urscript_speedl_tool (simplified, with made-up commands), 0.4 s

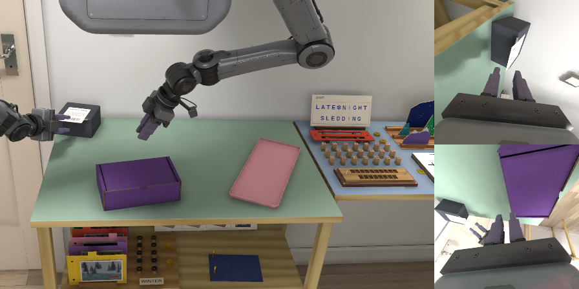R -155 702 1247, -49 87 7, 30 24 -92, 16. L -425 775 1402, 42 36 83, 3 -92 39, 30. Base. Camera 870, 4 50 86, 100 -8 0

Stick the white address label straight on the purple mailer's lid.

right: speedl(in_tool([0.000, 0.000, 0.000, 0.00, 0.00, 0.00]), a=5)
right: rq_move(212)
left: speedl(in_tool([0.006, 0.002, 0.001, -0.03, 0.01, 0.03]), a=5)
left: rq_move(173)
set_base([0.000, 0.000, 0.000])
